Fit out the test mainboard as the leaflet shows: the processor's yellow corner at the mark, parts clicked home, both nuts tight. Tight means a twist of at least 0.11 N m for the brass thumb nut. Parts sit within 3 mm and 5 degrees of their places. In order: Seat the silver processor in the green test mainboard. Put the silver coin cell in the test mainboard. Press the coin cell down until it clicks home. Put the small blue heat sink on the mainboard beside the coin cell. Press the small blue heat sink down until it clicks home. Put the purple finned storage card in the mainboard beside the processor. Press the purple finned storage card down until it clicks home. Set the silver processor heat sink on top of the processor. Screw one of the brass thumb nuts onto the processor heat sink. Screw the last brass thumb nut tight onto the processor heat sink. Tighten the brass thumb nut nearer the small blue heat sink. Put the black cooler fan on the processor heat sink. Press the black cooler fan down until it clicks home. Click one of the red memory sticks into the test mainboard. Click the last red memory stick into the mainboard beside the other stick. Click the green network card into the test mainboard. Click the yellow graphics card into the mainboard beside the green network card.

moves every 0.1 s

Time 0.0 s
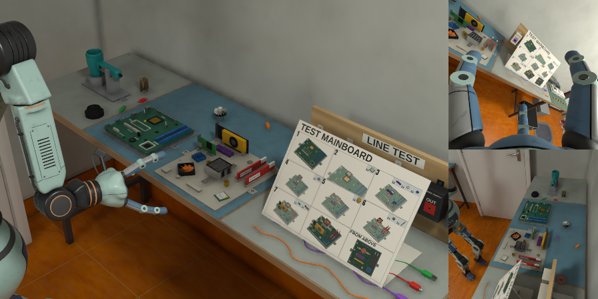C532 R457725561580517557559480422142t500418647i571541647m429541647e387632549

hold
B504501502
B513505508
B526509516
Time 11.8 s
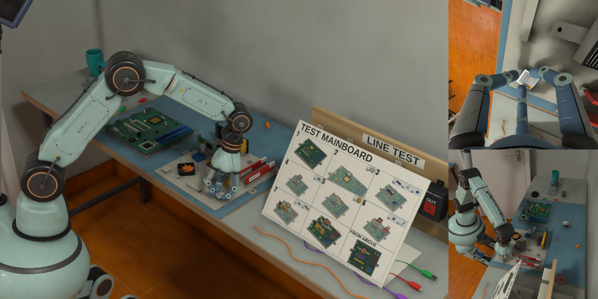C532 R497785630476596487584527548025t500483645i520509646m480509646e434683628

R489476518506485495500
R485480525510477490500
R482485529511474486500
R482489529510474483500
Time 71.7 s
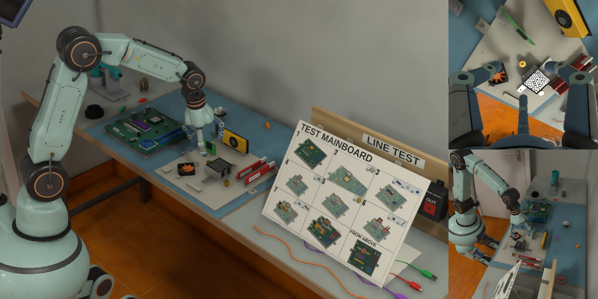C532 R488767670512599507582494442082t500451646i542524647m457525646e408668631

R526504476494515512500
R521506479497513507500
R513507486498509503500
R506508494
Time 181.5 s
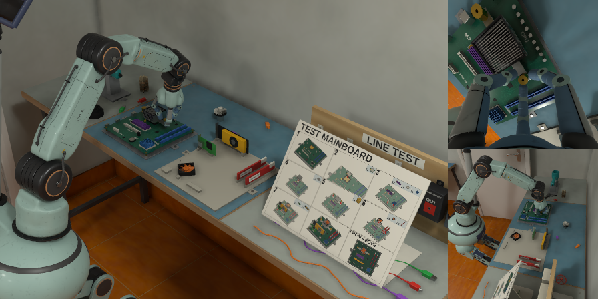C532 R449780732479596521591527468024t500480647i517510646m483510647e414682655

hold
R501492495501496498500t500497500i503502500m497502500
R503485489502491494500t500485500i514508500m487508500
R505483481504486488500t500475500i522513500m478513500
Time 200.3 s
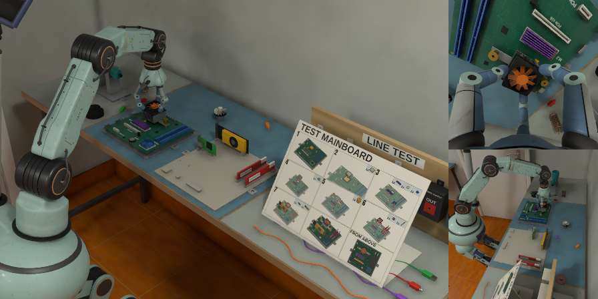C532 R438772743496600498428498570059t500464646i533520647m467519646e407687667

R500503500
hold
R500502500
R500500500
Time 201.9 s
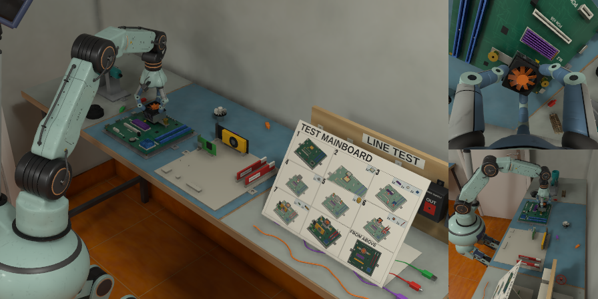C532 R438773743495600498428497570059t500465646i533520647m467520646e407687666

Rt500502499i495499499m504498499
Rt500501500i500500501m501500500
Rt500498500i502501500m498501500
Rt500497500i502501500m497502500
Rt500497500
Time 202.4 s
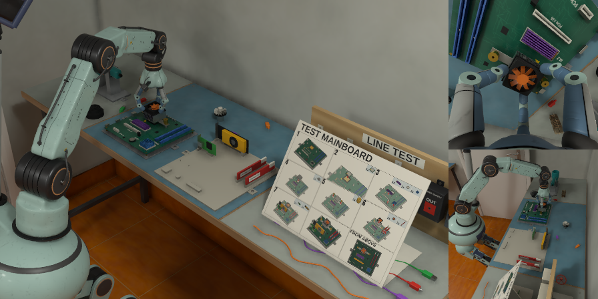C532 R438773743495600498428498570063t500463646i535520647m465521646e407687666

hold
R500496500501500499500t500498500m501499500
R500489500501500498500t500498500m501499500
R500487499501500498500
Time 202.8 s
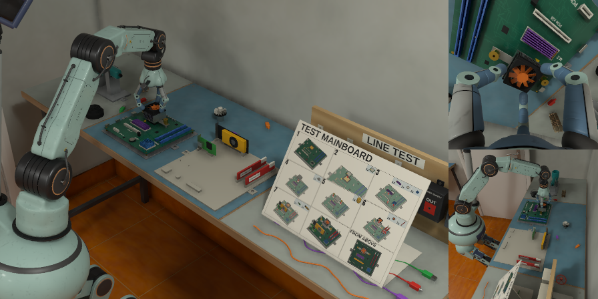C532 R438771743496600499428498570065t500460646i536521647m465521646e407686666

R500491498501500497500
R501496498
R501499499501500499500
hold
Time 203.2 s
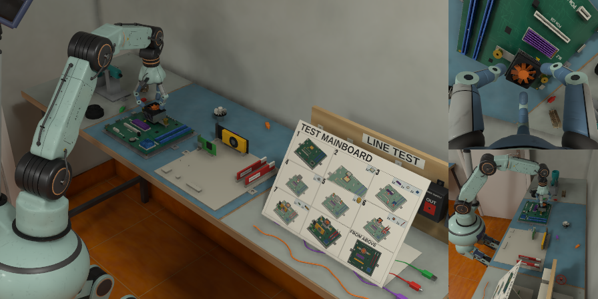C532 R438769743499600501428499570066t500459646i536521647m465521646e405684664

hold
hold
Rt500512500i489494499m509494500
hold
Rt500512500i489494500m510494501
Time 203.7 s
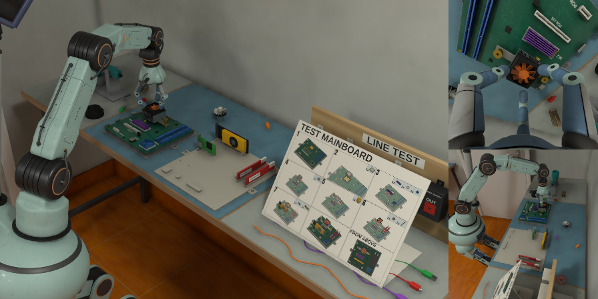C532 R438769743499600501428499570050t500468647i529517646m471517646e405684664

Rt500512500i490494500m510494500
Rt500512500i490494500m510494500
Rt500510500i490494500m511494500
Rt500503499i496497499m504497499
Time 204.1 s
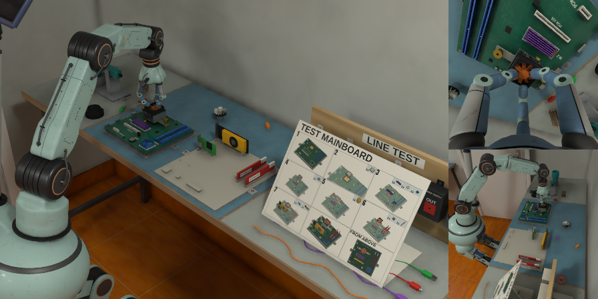C532 R438769743499600501428499570024t500482647i518511647m482511647e405684664

Rt500502500i497498500m503498500
Rt500503499i497498498m503498498
Rt500507498i492496497m508496497
Rt500501500i498499500m502499500
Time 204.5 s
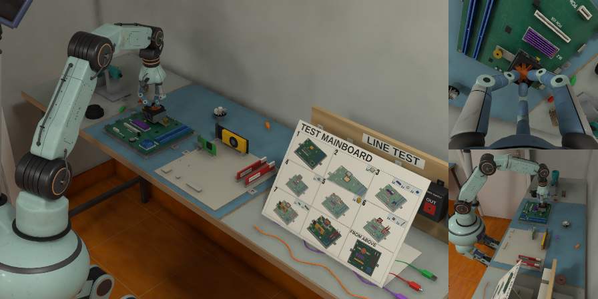C532 R438769743499600501428499570014t500486646i513508645m487508645e405684664

Rt500503499i495497498m505498498
R500501500t500499501i501501501m499501501
R500503500t500498501i503501501m498501501
R500506500i504502502
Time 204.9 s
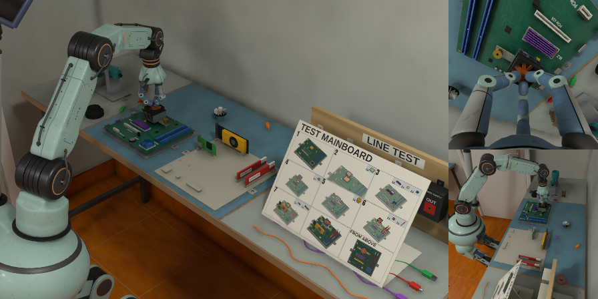C532 R438769743499600501428499570011t500486646i511507645m488507645e406684664

R500509500
R500510500
R500513500t500498501m499500501
R500515500
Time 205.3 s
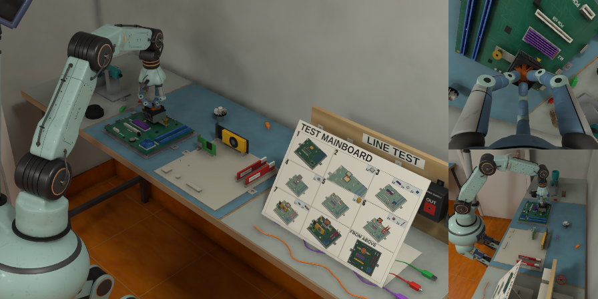C532 R438770742500600501428499570014t500486645i513508645m487508646e406684664

Rt500500501i498499499m502499499
R500512500t500504499i494496497m506496497
R500507500t500507497i489494495m511494494
R499500501i491494496
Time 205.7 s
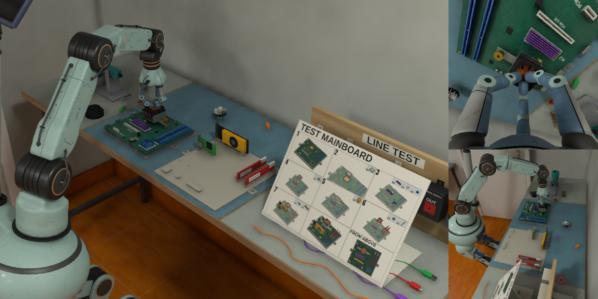C532 R439771742500600501428500570004t500489644i508505643m492505643e406684664

R498492502m506497497
R499488500t500493504i507504505m493504505
Ri507505504
R500498500t500494503
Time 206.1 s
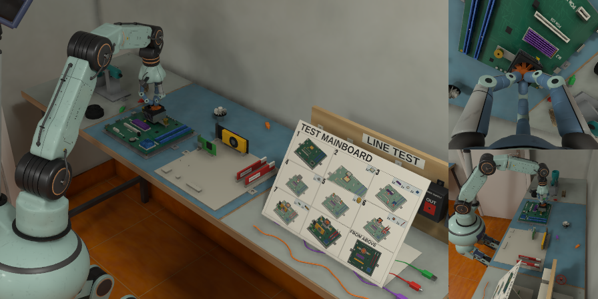C532 R438768742499600501428499570009t500486646i510506645m489506645e405684663

hold
R502499498t500496500i504502500m496503500
R509495491501500499500
R517492482504500498500i503501500m497502500
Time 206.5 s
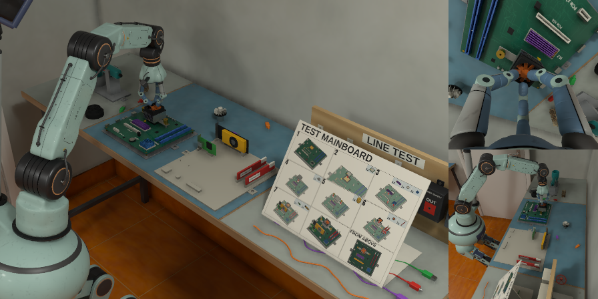C532 R440767741500600501428499570019t500482647i515509646m485509647e406683662

R526492473508500495500
R531494467512501491500
R531496466515501489500
R531498467516501487500
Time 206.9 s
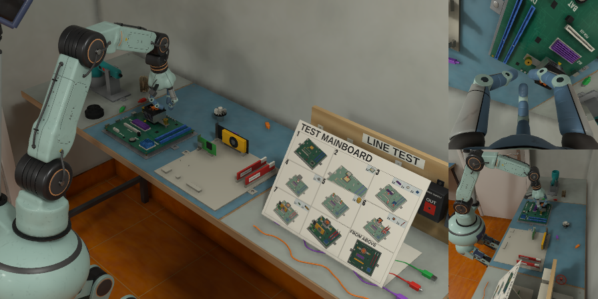C532 R451764730509598515428496570022t500481647i516509646m484510647e403672646

R531499467515501485500
R533499466512501485500
R537499463507501487500
R541500460503502490500
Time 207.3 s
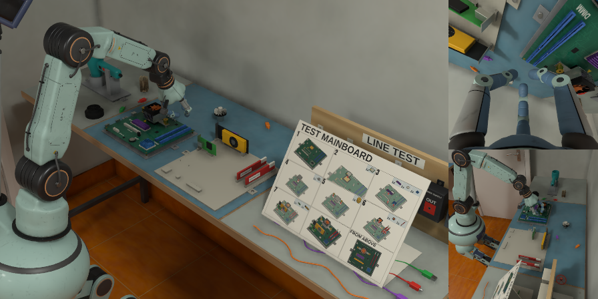C532 R468763714531589535428497570022t500481647i516509646m484510647e398666633

R543501459499502493500
R544501458496502495500
R545502457495503495500
R545502457494503496500
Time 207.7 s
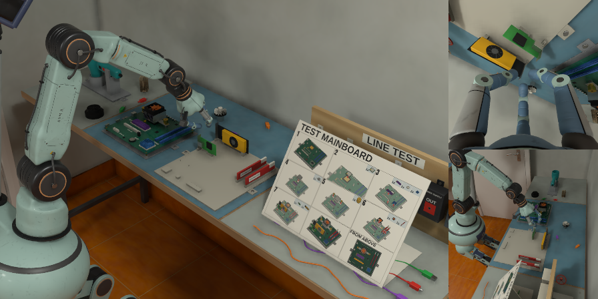C532 R487764695539587531431506572022t500481647i516509646m484510647e401666631

R544501459493502500500
R543502461491502504500
R541503464489502509500
R537503468488501514500
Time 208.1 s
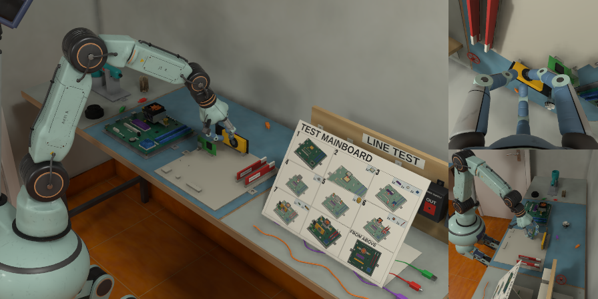C532 R505765678534592519432510572022t500481647i516509646m484510647e411670633

R535503470489501517500
R535503470490501517500
R534504470491501516500
R532506472493501514500
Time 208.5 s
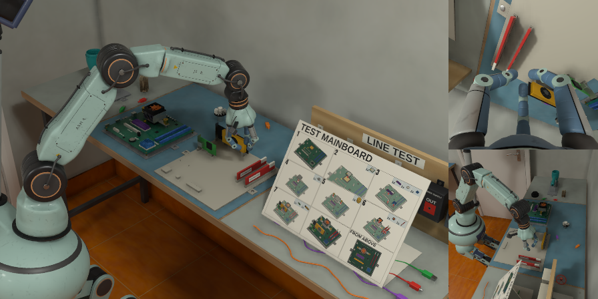C532 R519766664510599505431504572022t500481647i516509646m484510647e432684635

R528508475495500509500
R523509479497500505500
R513509488499500502500
R505509496
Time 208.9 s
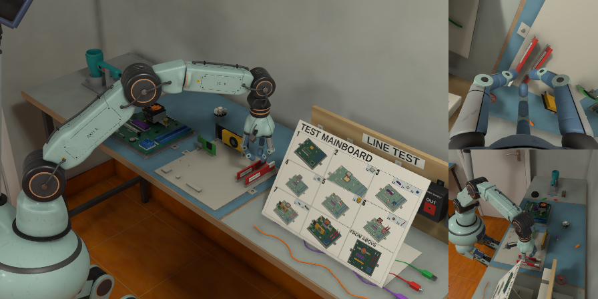C532 R529770655500600500431500572022t500481647i516509646m484510647e444696633

R501506500
hold
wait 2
R500500500
hold
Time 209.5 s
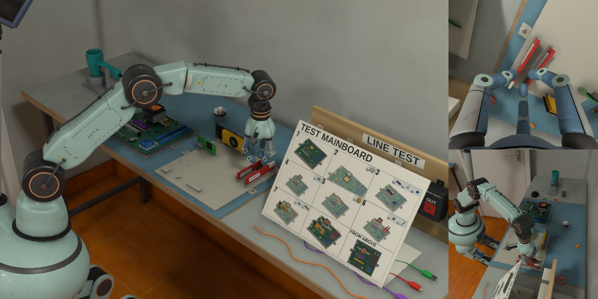C532 R529772655500600500431500572022t500481647i516509646m484510647e445696633

hold
R500508500
R500515500
R500519500
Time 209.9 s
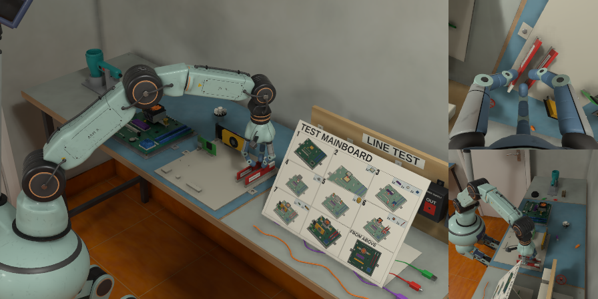C532 R529775655500600500431500572022t500481647i516509646m484510647e445697634

R500518500
R500514500
R500509500
R500504500
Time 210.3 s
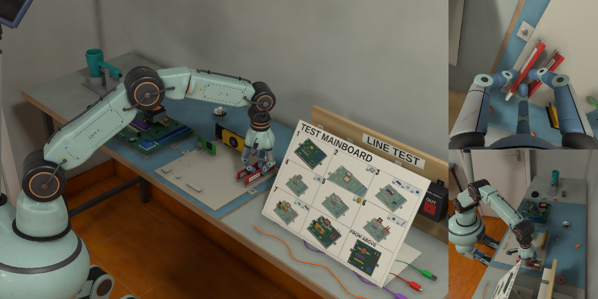C532 R529781655500600500431500572022t500481647i516509646m484510647e446698634

hold
hold
Rt500505500i496498500m504497500
hold
Rt500505500m505497500
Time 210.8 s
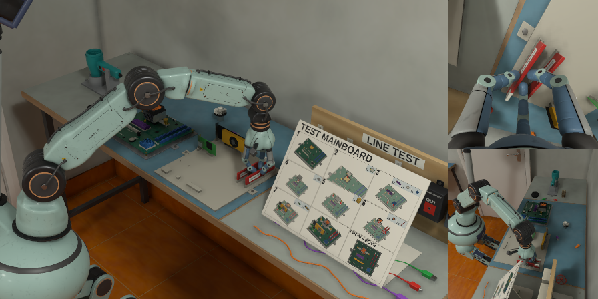C532 R529781655500600500431500572015t500485647i514508646m487507647e446698634

Rt500505500i496498500m505497500
Rt500505500i496498500m505497500
Rt500500499i496498500m505497500
Rt500499499i500499500m506496499
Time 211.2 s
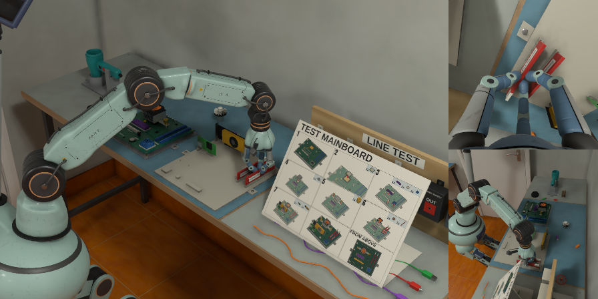C532 R529781655500600500431500572009t500486647i510507647m491506648e446698634

Ri501500500m506496499
Rt500506499i496497498m505497497
Rt500509497i492495496m507495495
Rt500512495i488493493m510493492
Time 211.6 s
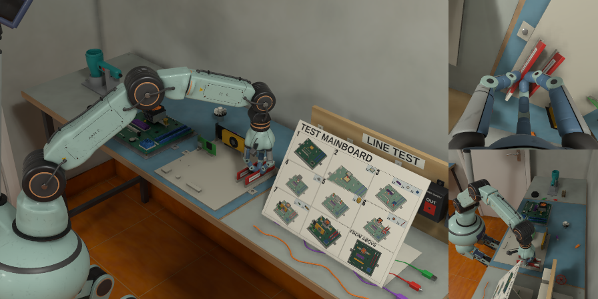C532 R529781655500600500431500572004t500487647i508505646m495505647e446698634

Ri491494494
hold
hold
R500488501i493495496m508493494
R498476502
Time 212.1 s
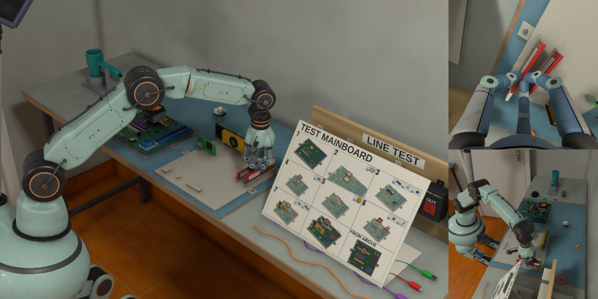C532 R529780655500600500431500572003t500488647i507505645m495505646e446698634

R489465508501500498500
R480463516502500494500
R473469521505500489500
R470479523507500484500
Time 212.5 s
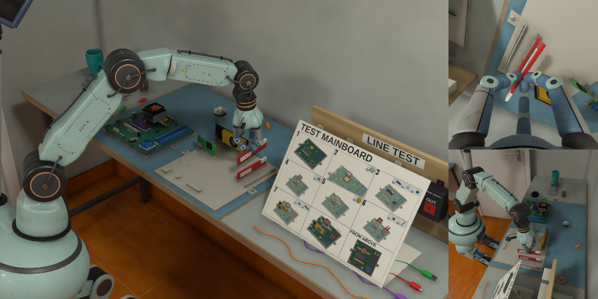C532 R521765663513599505431505572003t500488647i507505645m495505646e434685634

R469487523509500481500
R468491523510500481500
R467493524511500483500
R465494528511499485500
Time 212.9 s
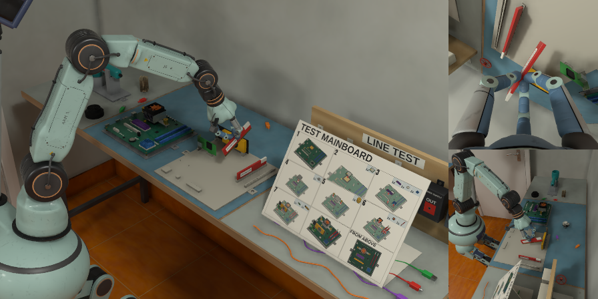C532 R507760674539590519434513574003t500488647i507505645m495505646e411670631

R460495533509499492500i493494496m507492495
R456496537506499499500
R456499538505498503500
R456501538505498505500
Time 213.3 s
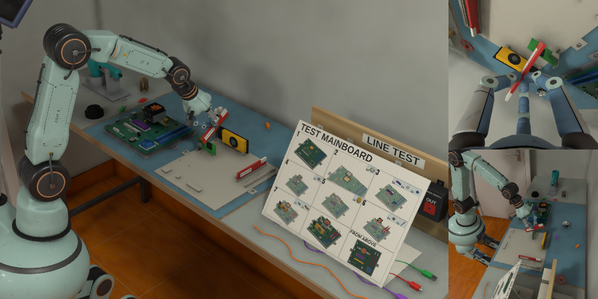C532 R489759690541587528432508573003t500488647i507505645m495505646e399665629

R457502538502498508500
R460503536498498511500
R465505533494499514500
R469506530490499517500
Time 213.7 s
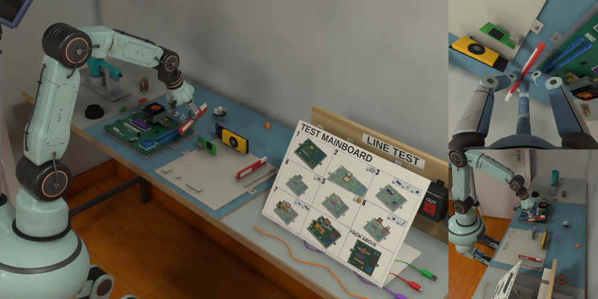C532 R472760705526594524431500572003t500488647i507505645m495505646e398665631

R472508528487499517500
R473511528486500517500
R473514527488500514500
R474518525490500511500
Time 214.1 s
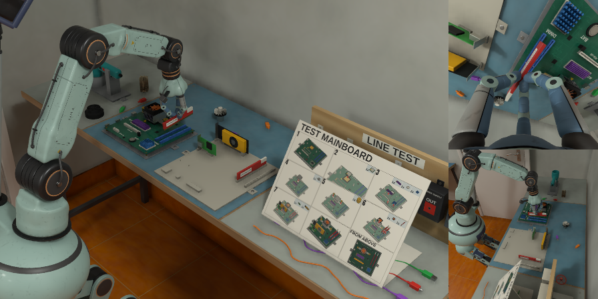C532 R459766716504600506431499572003t500488647i507505646m495505646e406672644

R479522520494500507500
R486524513497500503500t499511495
R492520506
R497514502
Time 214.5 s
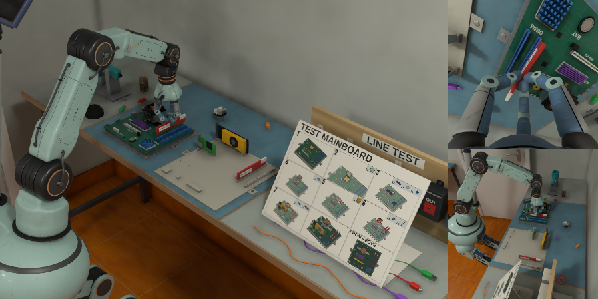C532 R453775721500600501431499572003t500488647i507505646m495505646e409677652

R500507500
R501503500
hold
hold
hold
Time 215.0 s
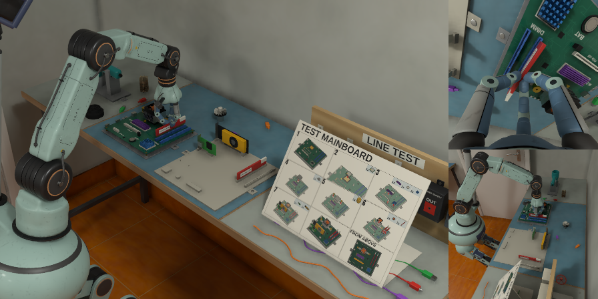C532 R453776721500600501431499572003t500488647i507505646m495505646e409678653

R500500500499499499500t499511494i494494496m506492495
R499501501496499498500
R499502501495500497500
R500503501
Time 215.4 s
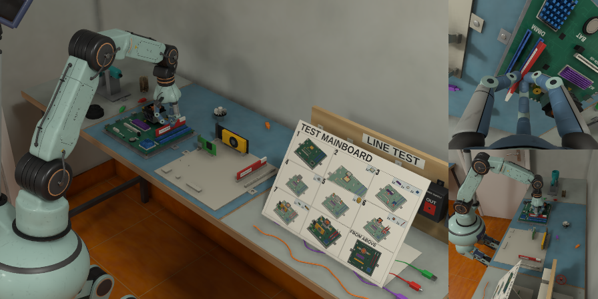C532 R453777721503600496431504572003t500488647i507505646m495505646e409679654

R500504500
R500505500
R500504500
hold
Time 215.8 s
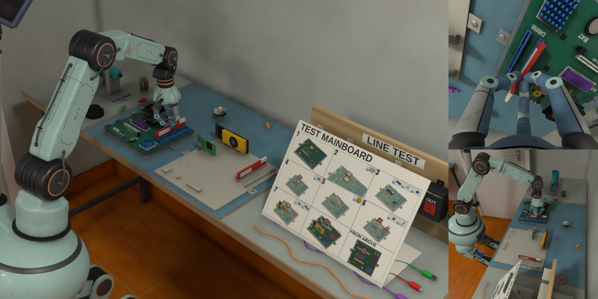C532 R453778721503600496431505572003t500488647i507505646m495505646e409679655

R501502500
hold
hold
hold
Rt499515492i490492493m510489492
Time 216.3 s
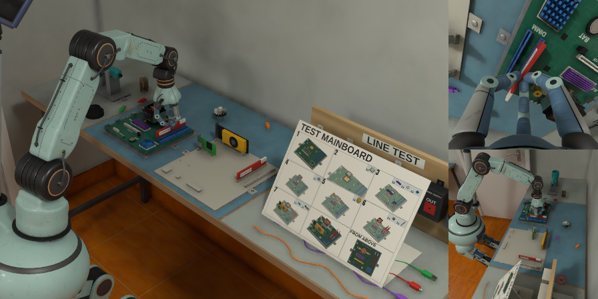C532 R453779721503600496431505572003t500488647i507505645m495505646e409679655

R500504500t499525484i477484481m522482480
R500507500t499535473i466478464m533476463
R501509500t499535472i466478463m534476461
R501511499t499535472i465478461
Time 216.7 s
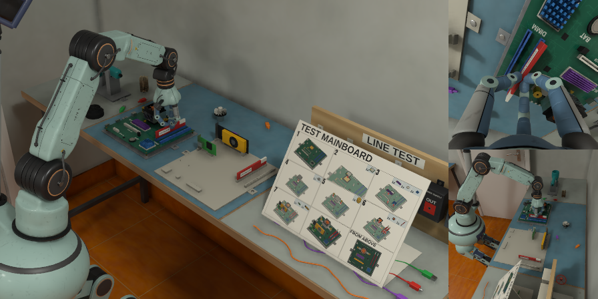C532 R453779721503600497431504572000t500490645i506505644m496505645e409680655

R502512499t500533475i465478462m535477459
R502513499
R501514499
hold
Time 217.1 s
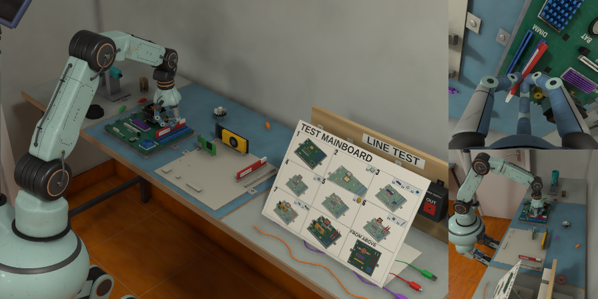C532 R453780721503600498431504572000t500491645i505506644m496506645e410680655

R501515500
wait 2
R500509499t500518490i480486484m521486483
R500504499t500499500i499500500m501500500
R499502500t500498500i502501500m499501500
